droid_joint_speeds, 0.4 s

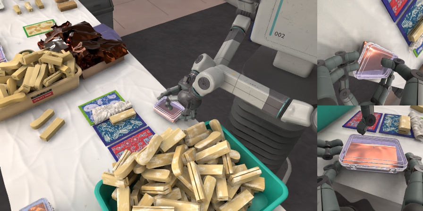R joints -52 7 0 123 -41 -10 134, 328 -334 818, 87 -6 -49, -3 -100 7, 126, tips 0 -67 145, 12 77 145, -12 75 146. L joints 51 -7 -93 86 36 -65 -153, 371 -300 843, 16 -44 -88, 29 -83 47, 39, tips 0 29 130, 12 -28 131, -12 -27 130. Torso joints 312. Camera 986 81 1641, -55 -42 -72, -61 79 1

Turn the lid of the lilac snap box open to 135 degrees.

[0.02, -0.02, 0.01, -0.04, 0.00, 0.03, -0.01, 0.13, 0.000, 0.017, 0.006, 0.000, -0.021, 0.005, 0.000, -0.024, 0.006, 0.02, -0.02, 0.01, -0.01, 0.02, -0.02, -0.01, 0.69, 0.000, 0.000, 0.000, 0.000, 0.000, 0.000, 0.000, -0.002, 0.002, -0.001]
